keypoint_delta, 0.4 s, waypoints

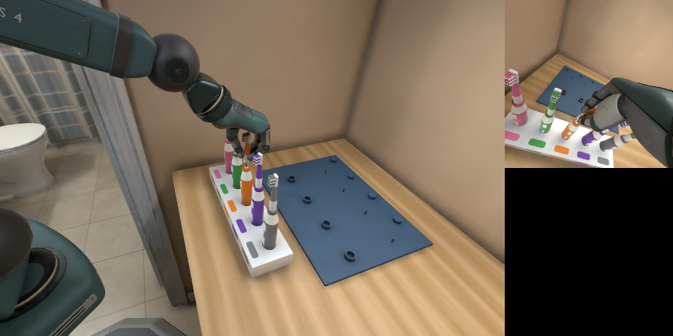R -7 296 444, -3 97 22, 99 0 16, 3, tips 15 37 124, 21 56 125, 4 54 125. Base. Camera 485, 1 61 79, 100 -2 0

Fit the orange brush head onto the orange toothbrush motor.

R500503500505500501496500499t502512496i499491497m501497499 B500500500
